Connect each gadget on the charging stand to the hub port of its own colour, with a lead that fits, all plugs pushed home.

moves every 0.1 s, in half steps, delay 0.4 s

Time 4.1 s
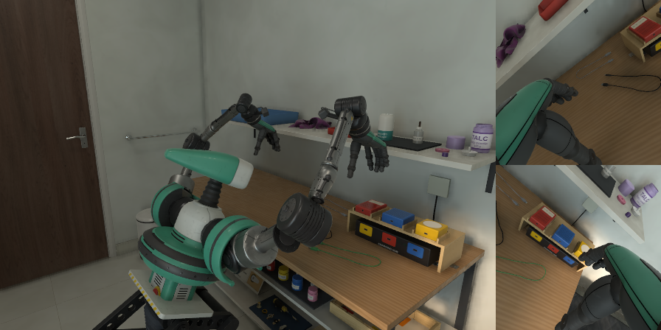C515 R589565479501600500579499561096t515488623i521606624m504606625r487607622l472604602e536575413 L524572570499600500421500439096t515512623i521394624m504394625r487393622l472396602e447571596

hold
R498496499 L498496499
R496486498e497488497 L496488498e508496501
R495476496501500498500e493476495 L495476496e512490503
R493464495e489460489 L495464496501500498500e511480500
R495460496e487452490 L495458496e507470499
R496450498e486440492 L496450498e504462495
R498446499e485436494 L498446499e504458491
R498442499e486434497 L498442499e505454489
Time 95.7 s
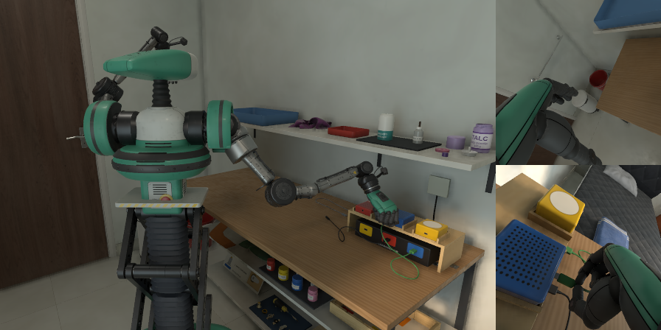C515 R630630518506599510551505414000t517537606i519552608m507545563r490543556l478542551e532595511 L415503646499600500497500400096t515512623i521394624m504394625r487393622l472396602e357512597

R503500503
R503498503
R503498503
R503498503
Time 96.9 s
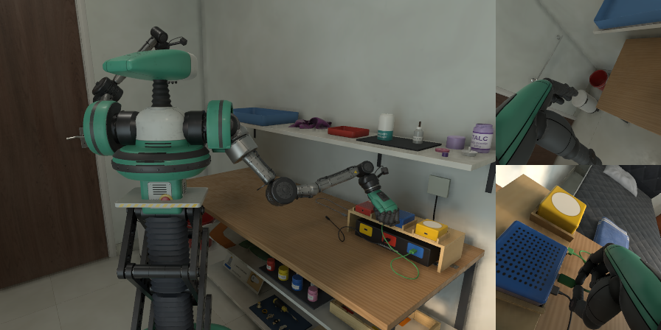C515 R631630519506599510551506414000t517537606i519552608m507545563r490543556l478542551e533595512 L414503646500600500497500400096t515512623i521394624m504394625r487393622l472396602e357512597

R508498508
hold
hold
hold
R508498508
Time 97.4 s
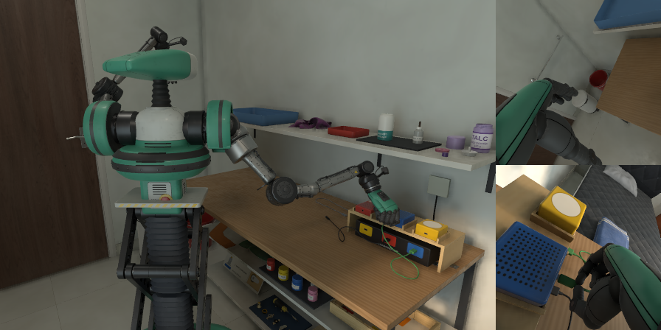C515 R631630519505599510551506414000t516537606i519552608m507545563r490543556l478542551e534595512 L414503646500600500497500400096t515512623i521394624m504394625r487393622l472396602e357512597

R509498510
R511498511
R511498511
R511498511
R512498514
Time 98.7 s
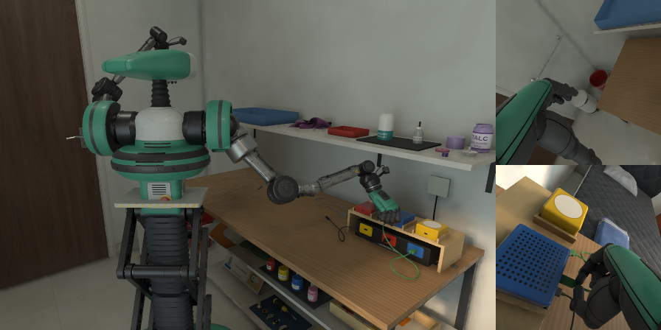C515 R632630520505599510551506414000t516537606i519552608m507545563r490543556l478542551e535594513 L414502646500600500497500400096t515512623i521394624m504394625r487393622l472396602e357512597

R502498505t502497500i500506499m500497504r500496504l501498505
R500498504t501492501i498512500m500499509r500498508l500499505
R499498502t501490502i498512500m500500509l500499503
R498498499t501492502i499508500r500500504l500500502
R497494497t500497500i500502500r500500502l500500502
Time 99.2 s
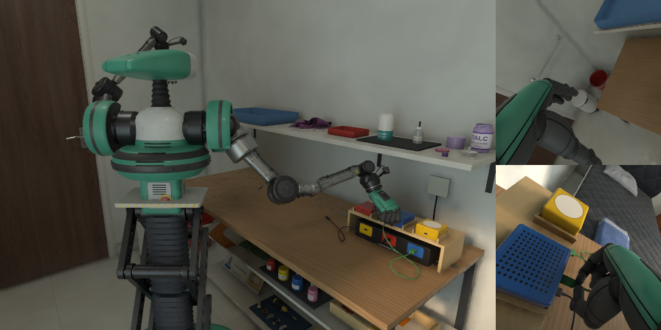C515 R632630520506599510551506414000t516538606i519553608m507545564r490542557l479541552e534594513 L414502646500600500497500400096t515512623i521394624m504394625r487393622l472396602e357512597

R495488496t500498499i500501500r500500502l500500502
R483480493500496500500
R469474491500490500500e475510470
R447464491501476498500l501499501
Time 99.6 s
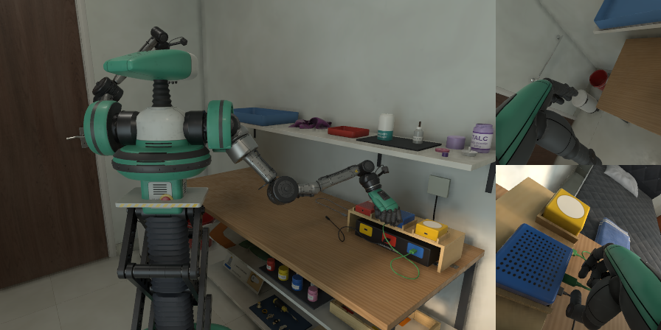C515 R632630521506599510552506415012t517528608i517566608m507544574r490540565l478540557e534594513 L415503646499600500497499400096t515512623i521394624m504394625r487393622l472396602e357512597

R428456492501464498500
R414454493501456498500
R409454499502452496500
R411458506502448496500e419514445
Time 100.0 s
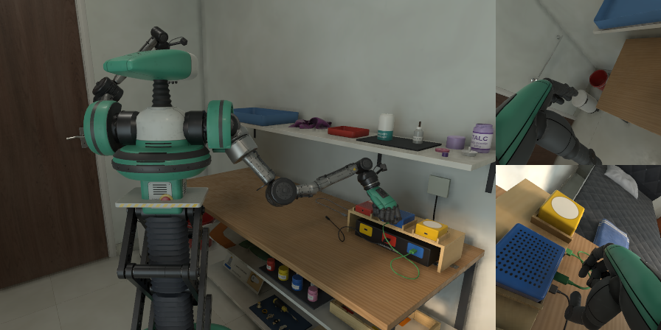C515 R628626519506599510555505417013t518527606i517567608m507544574r490540566l478540559e529596508 L415503646499600500497500400096t515512623i521394624m504394625r487393622l472396602e357512597

R414462514503446497500e424506449
R418470525503444499500
R425476536505442498500
R436486549505440498500
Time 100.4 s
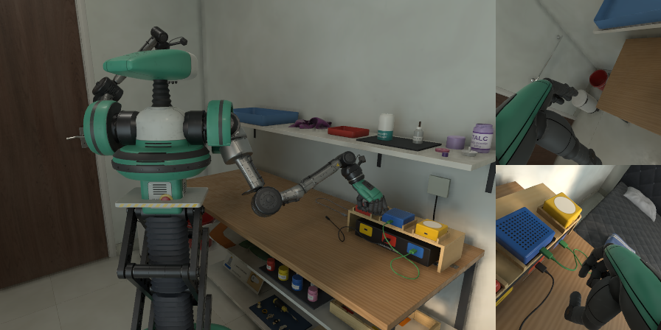C515 R611617518505599512578503437013t518527606i517567608m507544574r490540566l479539559e513601497 L414503646499600500497500400096t515512623i521394624m504394625r487393622l472396602e357512597

R451498562505440498500
R469512576504442500500
R486522585506444500500
R504532595506450500500
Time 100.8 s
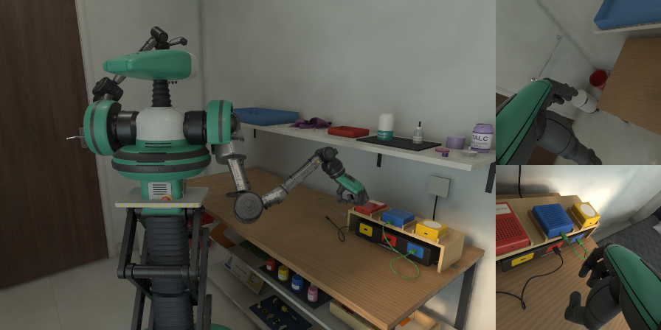C515 R595611524502599515596502471013t518527606i517567608m507544574r490540566l479539559e500601490 L414503646499600500497500400096t515512623i521394624m504394625r487393622l472396602e357512597

R517540600505456498500
R529548603505462498500
R537552604504466500500
R545556605504472500500
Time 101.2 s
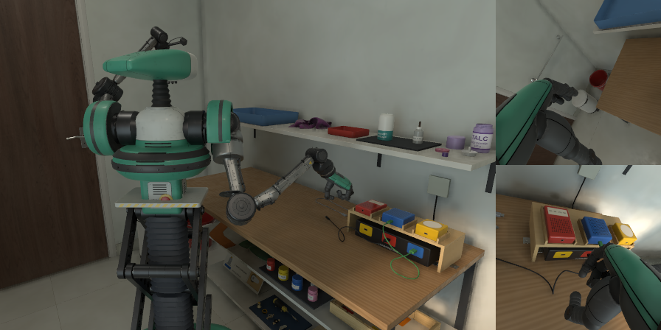C515 R590614539497598517599502511013t518527606i517567608m507544574r490540566l479539559e501601491 L414503646499600500497500400096t515512623i521394624m504394625r487393622l472396602e357512597

R552558604503476499500
R557560604503486499500
R560562605501494498500
R563564604
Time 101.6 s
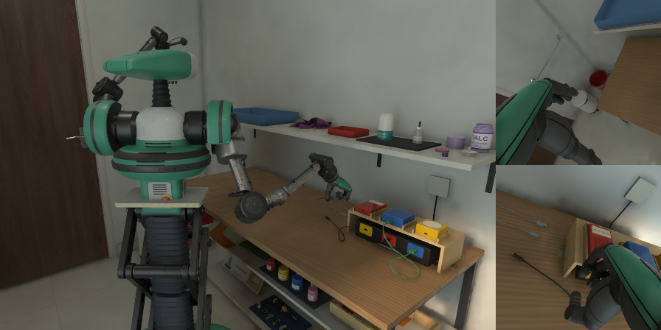C515 R596623560492598518593501536013t518527606i517567608m507544574r490540566l479539559e512602498 L414503646500600500497500400096t515512623i521394624m504394625r487393622l472396602e357512597

R566564601501500498500
R562558591
R557550578
R543538552
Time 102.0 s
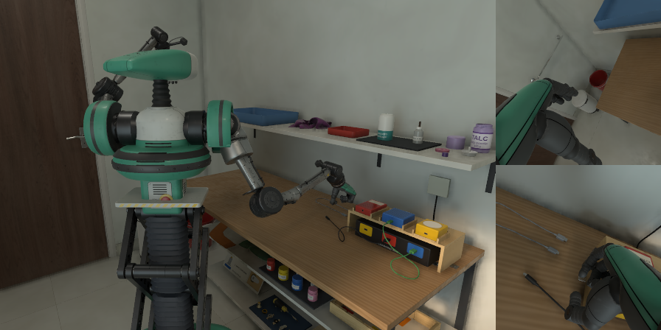C515 R607635580490598518589501545013t518527606i517567608m507544574r490540566l479539559e524602513 L415503646499600500497500400096t515512623i521394624m504394625r487393622l472396602e357512597

R528524531
R514512514
hold
hold
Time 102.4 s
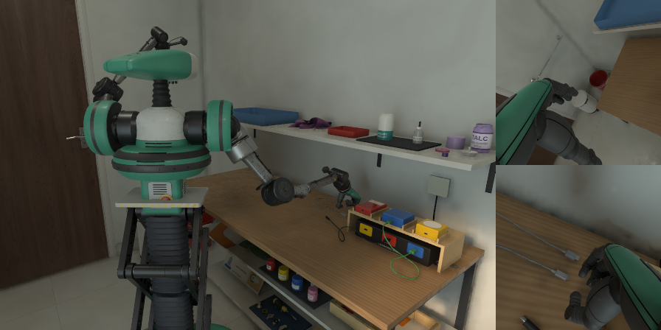C515 R619647598490598518589501545013t518527606i517567608m507544574r490540566l479539559e534597529 L415503646499600500497500400096t515512623i521394624m504394625r487393622l472396602e357512597

hold
R499508502
R497518507
R493528512
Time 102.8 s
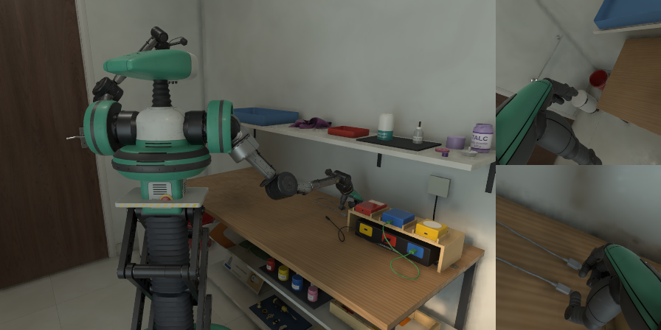C515 R621649600490598519589500545013t518527606i517567608m507544574r490540566l479539559e535596532 L414503646499600500497500400096t515512623i521394624m504394625r487393622l472396602e357512597

R494530515
R495532511499500497500
R497530507
R497526503
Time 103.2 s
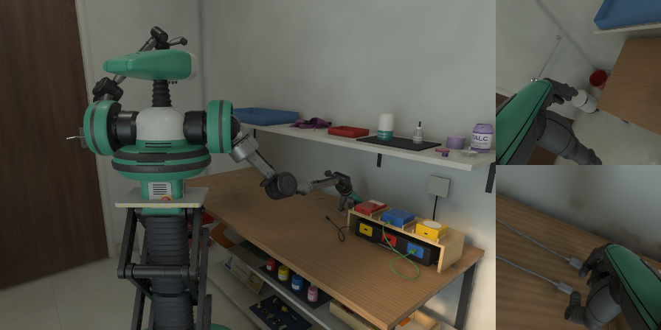C515 R621652602490598519589500545013t518527606i517567608m507544574r490540566l479539559e535596533 L415503646499600500497500400096t515512623i521394624m504394625r487393622l472396602e357512597

R499518502
hold
hold
hold
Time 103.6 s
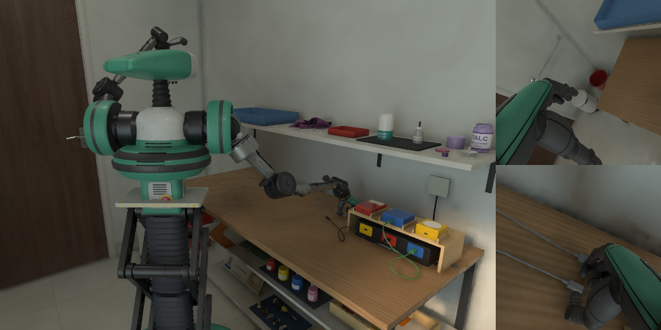C515 R620658603491598518589500545013t518527606i517567608m507544574r490540566l479539559e534597536 L415503646499600500497500400096t515512623i521394624m504394625r487393622l472396602e357512597

hold
R500502500
hold
Rt499500500
Rt500503500i500497500
Rt500505500i501495500
Ri501495500
Ri501495500
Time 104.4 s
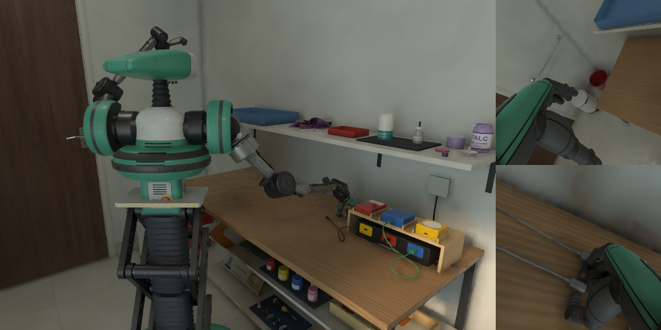C515 R620659603491598518589499545013t518527606i517567608m507544574r490540566l479539559e534597536 L414503646500600500497500400096t515512623i521394624m504394625r487393622l472396602e357512597

R500502500i500495500
Rt500502500i500495500
Rt500503500i500495500
Rt500501501i500499500
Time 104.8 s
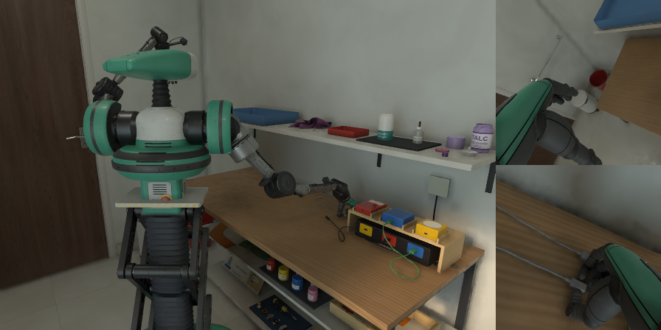C515 R620659603491598518589499545006t518531606i518561608m507544574r490540566l479539559e534597536 L414503646499600500497500400096t515512623i521394624m504394625r487393622l472396602e357512597

Rt500501499i500498498m500500499r500500499
Rt500504498i501496497m500500497r500500497l500500498
Rt500505497i501494496
R500502500i501494497m500500497r500500497l501500497
Rt500505498i501493497m500500497r500500497
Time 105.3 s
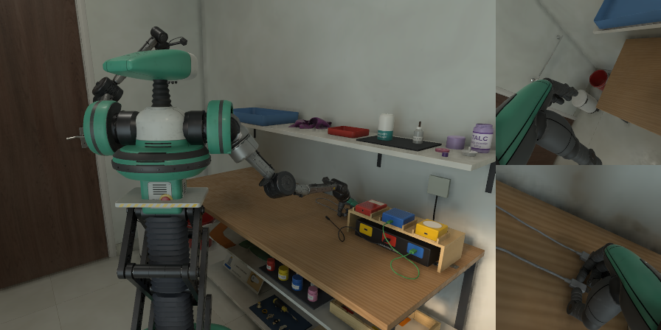C515 R620659603492598518589499545003t518533606i518557608m507544574r490540566l479539559e534597536 L414503646499600500497500400096t515512623i521394624m504394625r487393622l472396602e357512597

Rm500500497r500500497l501501497
Rm500500497r500500497
hold
R500502500t500506497i501492496m500500497r500500497l500500498
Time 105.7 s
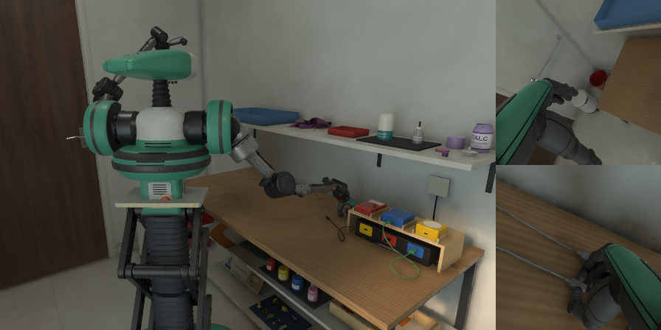C515 R620659603492598518589499545002t518534606i518557608m507544570r490540563l479539557e534597536 L414503646500600500497500400096t515512623i521394624m504394625r487393622l472396602e357512597

R500500500i502492496m500500497l500500498
R500496500m500500497r500501498
R500490500m500501498l500501499
R493480495t500504498i500494497m500501498r499501499
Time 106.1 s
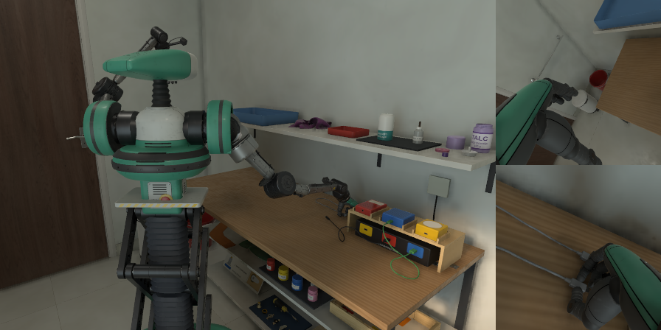C515 R620659603492598518589499545002t518534606i518557608m507544567r491540559l479540554e534597536 L414503646500600500497500400096t515512623i521394624m504394625r487393622l472396602e357512597

R483468484t500502499i499496498m500501499r499501499
R469454465499498502500i500496498m500500501r499502500l500501500
R456436443501496503500
R447424424502492501500t500503498i501494497r500501500
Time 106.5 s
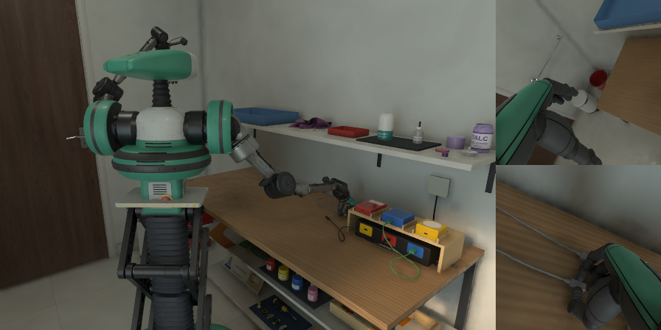C515 R620658603492598518589499545002t518534606i519557608m507545563r490541557l479541552e534597535 L415503646499600500497499400096t515512623i521394624m504394625r487393622l472396602e357512597

R445420408502490501500t500504498r500501499
R445424397499488502500t501505497i502493496m500500499l500500499
R448430390499488502500t501506497i502492496
R450440386499486502500i502492495r500500499
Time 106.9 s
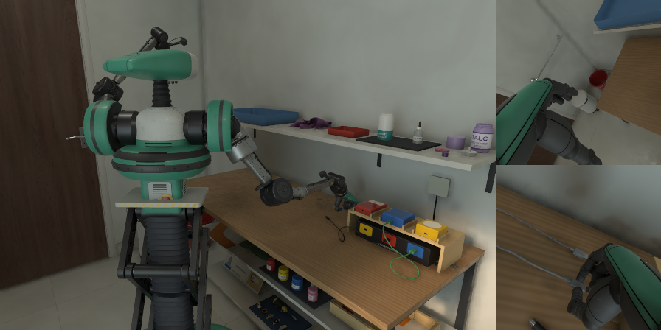C515 R612646593491598519588499547002t518534606i518557608m507545564r490542557l478542552e528601520 L415503646499600499497499400096t515512623i521394624m504394625r487393622l472396602e357512597

R454450381499486502500i501492495
R455460378499486502500
R455472373501486503500
R457486370501484503500
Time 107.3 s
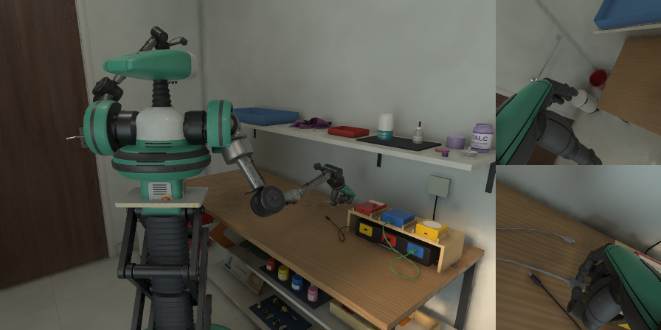C515 R601632572490598518585499553002t518534606i520557608m507545563r490543556l478542551e518601501 L415503646499600499497499400096t515512623i521394624m504394625r487393622l472396602e357512597

R459500368501484503500
R461514369499484502500e437484459
R463530370499486502500
R466544373499486502500
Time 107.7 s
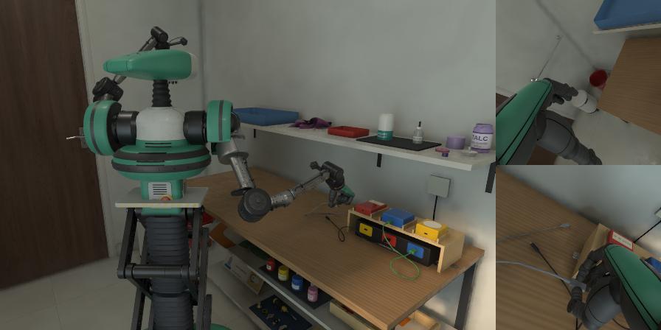C515 R592626547488598517579499561002t518534606i519557608m507545563r490543556l478542551e506597487 L415503646499600499497499400096t515512623i521394624m504394625r487393622l472396602e357512597

R471554377499488502500t500505497i500493496
R473566383499488502500t500503498i500495497
R475576388500488500500t500502499i500496498
R481580399500488500500i501496498m500500501r500500501l501500501
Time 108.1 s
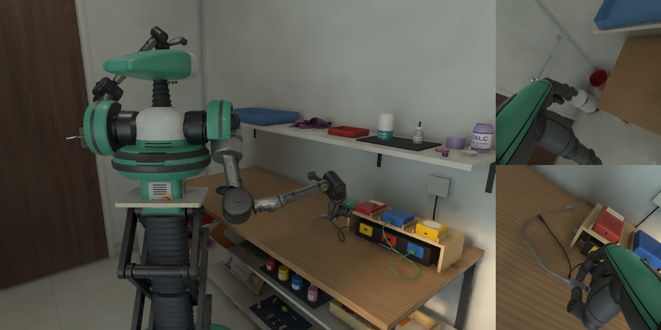C515 R584631522486598515572500569002t518534606i519557608m507545563r490543556l478542551e494594480 L414503646499600500497500400096t515512623i521394624m504394625r487393622l472396602e357512597

R486578412498490499500t500503498i501495497
R494566437t500504498i501494497
R496550462m500500499r500500499
R501528483t500505497i501493496l500500499
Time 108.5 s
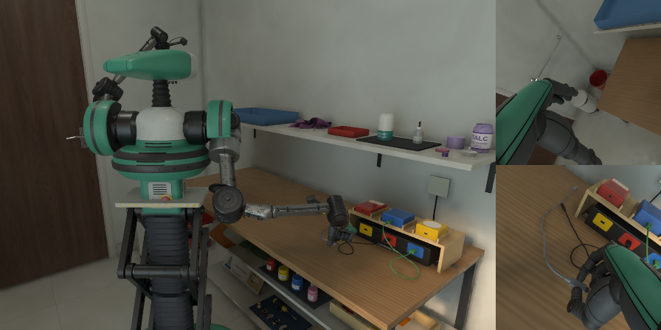C515 R579646499484598514566500575002t518534606i518557608m507545563r490543556l478542551e490593478 L414503646500600500497500400096t515512623i521394624m504394625r487393622l472396602e357512597

R500512494t500503498i501495497
R501502498500498500500t500502499i501496498m500500501l500500501
Rr500500501
hold
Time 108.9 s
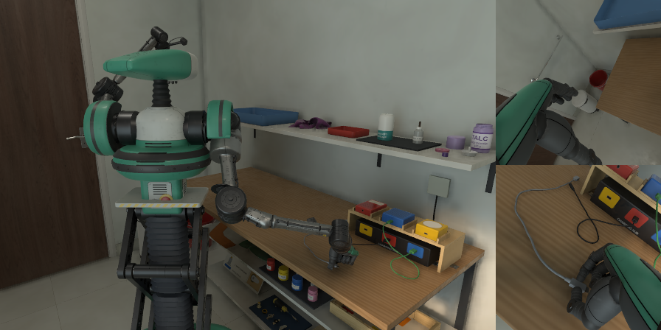C515 R578656490484598514565500576002t518534606i518557608m507545563r490543556l479542551e492593478 L415503646499600500497500400096t515512623i521394624m504394625r487393622l472396602e357512597

R500500500m500500501
R500504500t500501499m500499502r500499501l501499501
R499510502
R499512502i500497498m500500502r500499502
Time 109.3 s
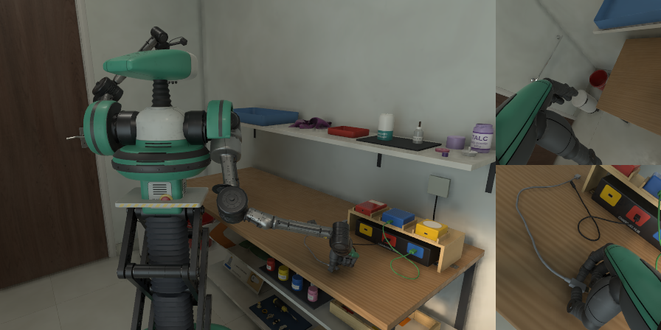C515 R578657490484598513564500577002t518534606i519557608m507545564r490543557l478542552e493593478 L415503646499600500497500400096t515512623i521394624m504394625r487393622l472396602e357512597

R500510500l500500501
hold
R500502500i501498499m500500501
Rt500501500i500499500m500499500
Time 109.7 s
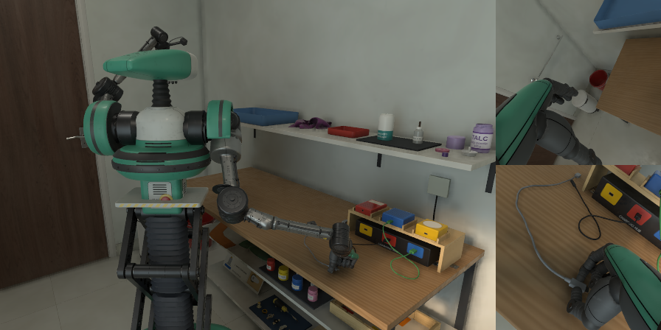C515 R578658490484598513564500577002t518534606i518557608m507544566r490542558l479541553e493594479 L414503646499600500497500400096t515512623i521394624m504394625r487393622l472396602e357512597

Rt500499500i500501500m500500499l500500499
Rt500498500m500500499
Rt500498500i500502499
Rt500497500i500502500
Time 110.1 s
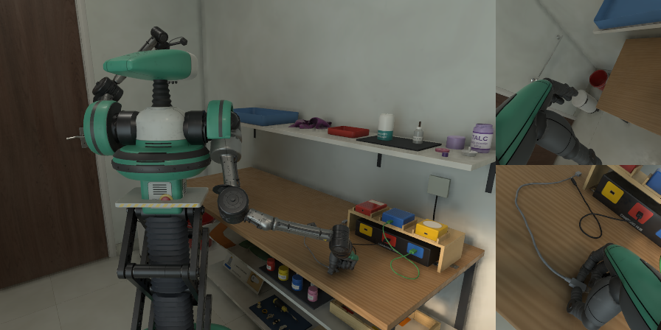C515 R578659490484598513564500577002t518534606i519558608m507544567r490541559l478541554e493594479 L415503646499600500497500400096t515512623i521394624m504394625r487393622l472396602e357512597

Rt500494501i499507500m500500501l501500501
Rt499495500i499507500m500499504r500499503l500500502
Rt499498500m500500506r500498503
Rm499500506r500498503l500500502
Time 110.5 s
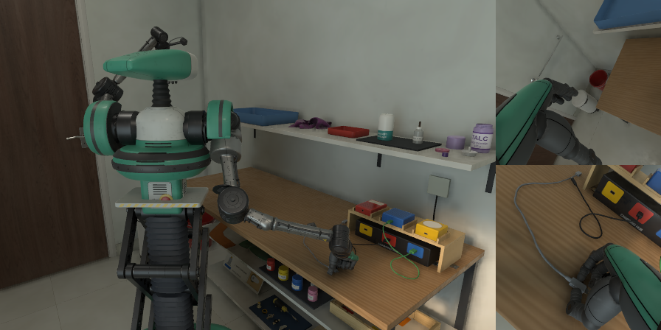C515 R578659490484598513564500577006t518531606i518560608m507544566r490541559l478541553e493594479 L415503646499600500497500400096t515512623i521394624m504394625r487393622l472396602e357512597

Rr500500502
Rr500500502l500500502
Rm500500501r500500502
Rr500500502l500500502
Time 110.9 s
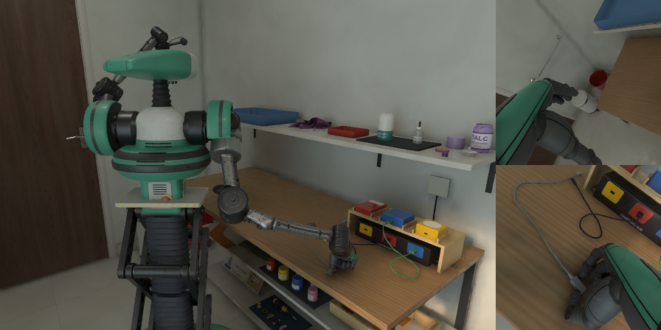C515 R578659490484598513564500577013t517527607i517567608m507544572r490539563l478541555e493594479 L415503646499600500497500400096t515512623i521394624m504394625r487393622l472396602e357512597

Rl501498503
Rr500501501
Rl500499501
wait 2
R500498500l501500500
R500494500
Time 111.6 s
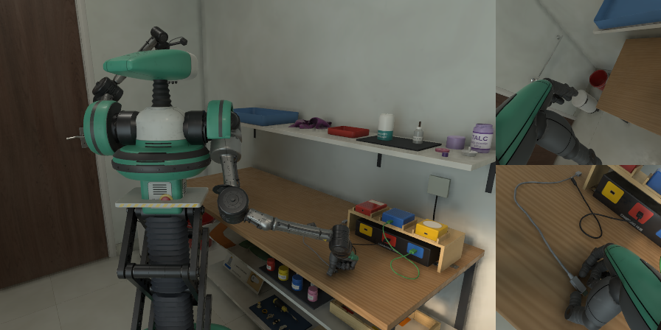C515 R578659490484598513564500577013t517527607i517567608m506544574r490540566l478539559e493594479 L415503646499600500497500400096t515512623i521394624m504394625r487393622l472396602e357512597

R500488500
R500482500500502500500
R500474506500506500500
R498466514499514502500
R496466535499528502500
R495470554500544500500t500501500
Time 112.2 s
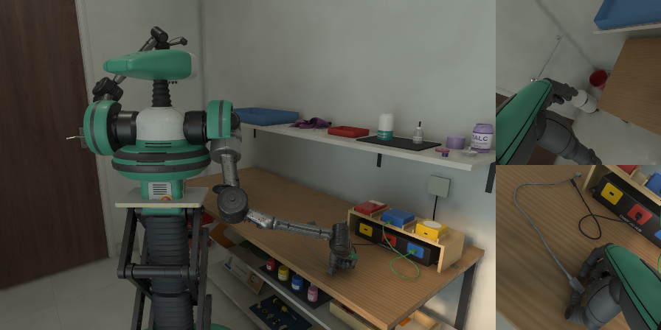C515 R578657490484598513564500577013t517527607i517567608m506544574r490540566l479539559e493593479 L415503646499600500497500400096t515512623i521394624m504394625r487393622l472396602e357512597

R494478573502552501500t500503499i500497499m500500499r500500499
R497484581502556501500t500502500i500498500m500500501r499500500
R501490587502556501500t500502499i500498499m500500499e454510518
R504494590500556500500t500500501i500499500m500500501e466504510
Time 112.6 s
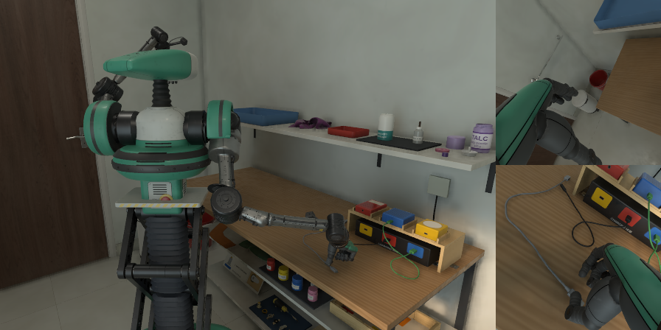C515 R577650498487598516580501560013t517527606i517567608m506544574r490540566l479539559e485594479 L415503646499600500497500400096t515512623i521394624m504394625r487393622l472396602e357512597

R506496591502554501500t500501499i500498499m500500499e482508512
R509498593502554501500t500499500i500500501m500500501r501500500e496520526
R515496595502554501500e511528535
R519496596500552500500e528532537
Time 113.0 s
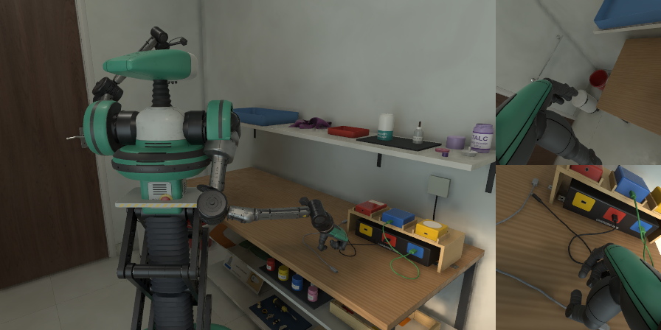C515 R578649513493598519595501531009t517530606i518565607m506543574r489540566l479539559e476596483 L414503646499600500497500400096t515512623i521394624m504394625r487393622l472396602e357512597

R521496595500552500500e544532540
R526496595500552500500e561530540
R530496595500550500500i500500499e579526544
R533498594500548500500e593522547
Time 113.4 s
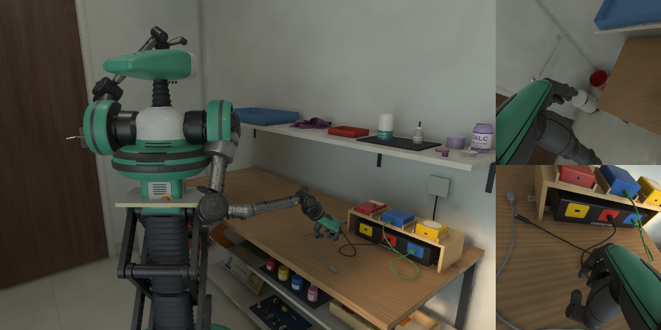C515 R581648534501598522600501490010t517529606i518565608m506543574r490540566l479539559e477601489 L414503646499600500497500400096t515512623i521394624m504394625r487393622l472396602e357512597

R535496594500548500500e602516557
R539496594498548499500e594518586
R544496594498548499500e578520615
R544500592500548500500e566514629
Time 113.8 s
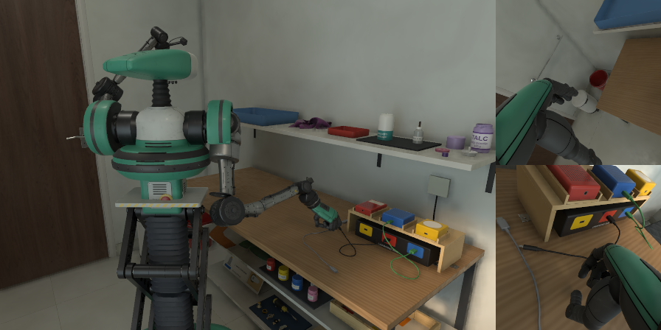C515 R587648551508597521592501461010t517529606i518565608m506543574r490540566l479539559e492607497 L414503646499600500497500400096t515512623i521394624m504394625r487393622l472396602e357512597

R544504581500544500500e558500621
R544506566500538500500
R536508543500524500500
R525510523500512500500
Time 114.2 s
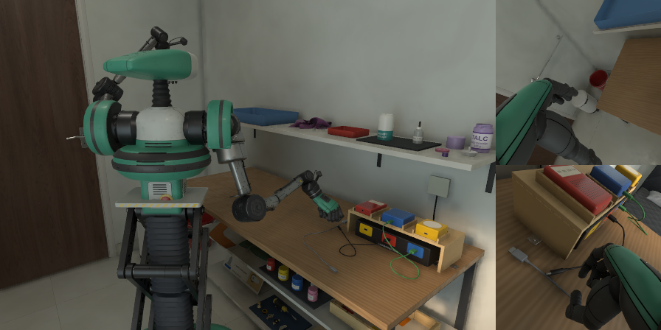C515 R597647571515597516571501430010t517529606i518565607m506543574r491540566l479539559e508610518 L415503646499600500497500400096t515512623i521394624m504394625r487393622l472396602e357512597

R512508507
R506502502
R500500500501500498500
hold
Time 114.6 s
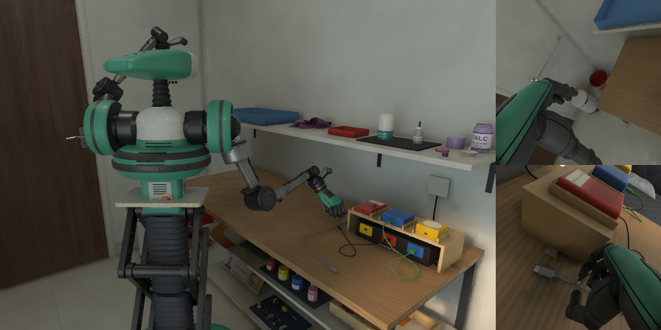C515 R603649579517598513560500420010t517529606i518565607m506543574r491540566l479539559e516608534 L415503646499600500497500400096t515512623i521394624m504394625r487393622l472396602e357512597

hold
R508506501
R517516505
R525524508
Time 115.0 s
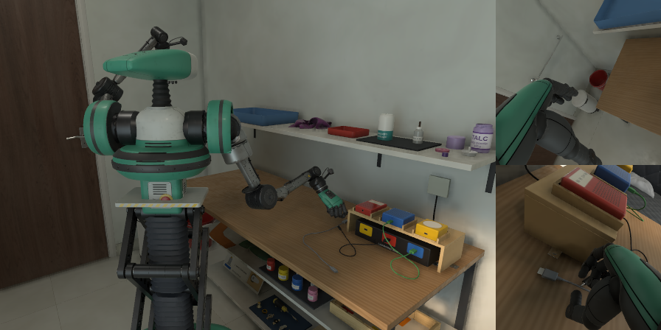C515 R603649579518597514559500420010t517529606i518565607m506543574r491540566l479539559e517608534 L414503646499600500497500400096t515512623i521394624m504394625r487393622l472396602e357512597

R526530511
R523532507
R517530505
R510526502
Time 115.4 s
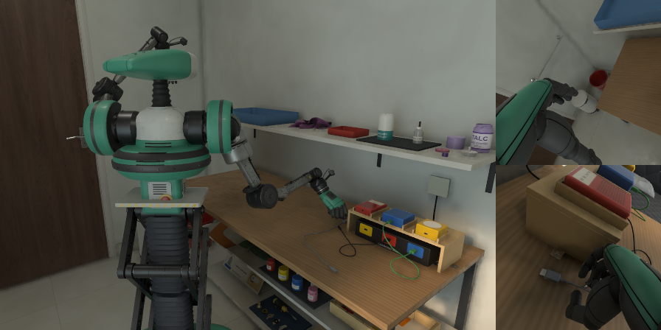C515 R607653580518597514559500420010t517529606i518565607m506543574r491540566l479539559e518607536 L415503646499600500497500400096t515512623i521394624m504394625r487393622l472396602e357512597

R506518502
hold
hold
hold
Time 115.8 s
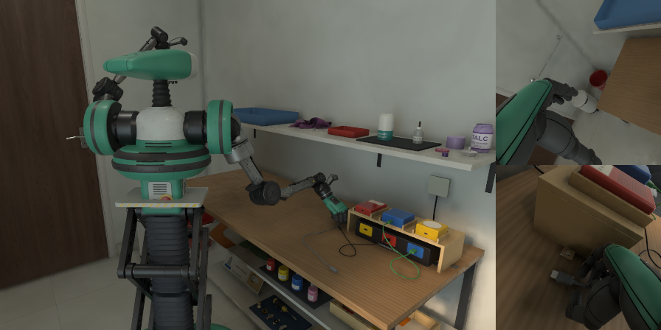C515 R610659581518597513559500420010t517529606i518565607m506543574r491540566l479539559e521605539 L415503646499600500497500400096t515512623i521394624m504394625r487393622l472396602e357512597

R500502500
hold
R500504500
Rt500500501
R500502500t500504501i500496501
hold
Rt500504500i500495500
Ri501495500
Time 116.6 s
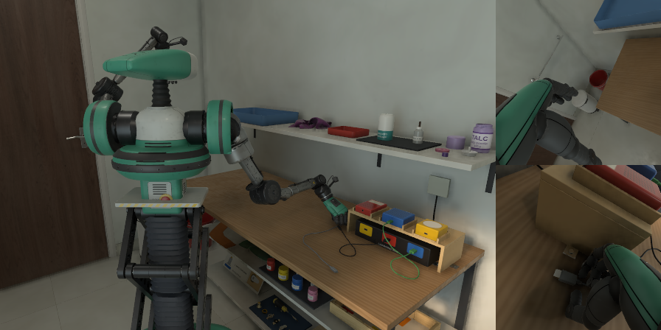C515 R610659581518597514560500420010t517529606i518565607m506543574r490540566l479539559e521605540 L414503646500600500497500400096t515512623i521394624m504394625r487393622l472396602e357512597

Rt500502500i501495500
Rt500502500i501495500
Rt500503500i500495500
Rt500503500i500495500
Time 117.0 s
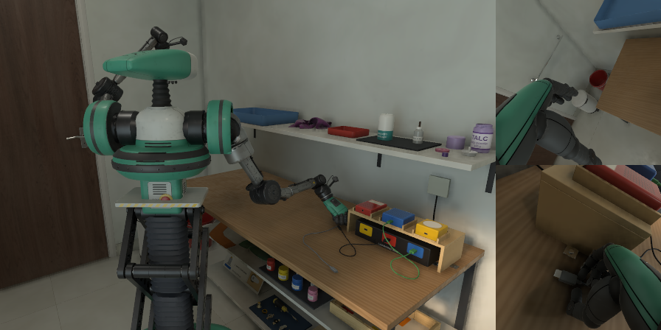C515 R610659582518597514560500420003t517533606i518560608m506543574r491540566l479539559e521605540 L414503646499600500497500400096t515512623i521394624m504394625r487393622l472396602e357512597

Rt500501499i500498499
Rt501504498i501495497m500500498r500500498l500501498
Rt501507497i502493496m500500497r500500497l500500497
R498502499m500500497l501500497
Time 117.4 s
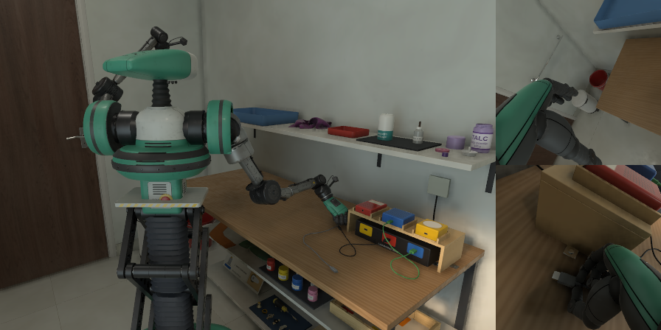C515 R610659582518597514560500420000t517535607i519556608m506543574r491540566l479539559e521605540 L414503646500600500497500400096t515512623i521394624m504394625r487393622l472396602e357512597

Rm500500497r500500497l501500498
Ri500495498m500500497r499500497l501501498
Rm500500497l500500498
Rt500506497i500495498m500500497r500500497l500500498
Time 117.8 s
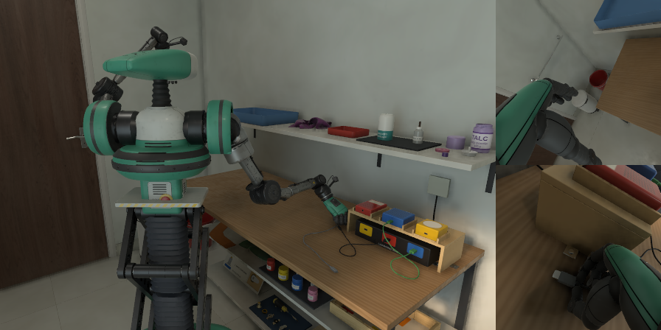C515 R610659581518597514560500420000t518536606i520553607m506543572r491540563l479539557e521605540 L414503646500600500497500400096t515512623i521394624m504394625r487393622l472396602e357512597

Rm500500497l500500498
Ri501494497m500500497r500501497l500501498
R501500498m500500497l500501498
R500496500t500507497m500501498
